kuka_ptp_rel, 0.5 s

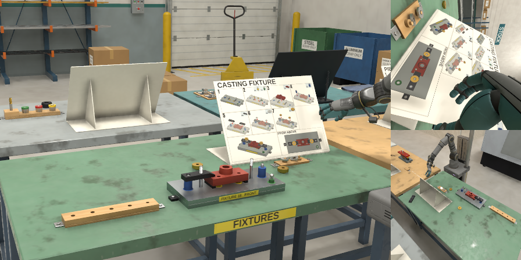R joints -7 12 -20 119 102 41 -172, 557 9 134, 70 -12 -71, 37 91 21, 42, tips 13 12 104, 20 67 105, 5 67 105. Torso joints 523. Base. Camera -787 1228 578, 86 -43 -28, -44 -90 2

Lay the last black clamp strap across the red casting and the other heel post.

GRIP(42.3)
SET_base({forward 3.8, left -79.7, turn_left 0.00})
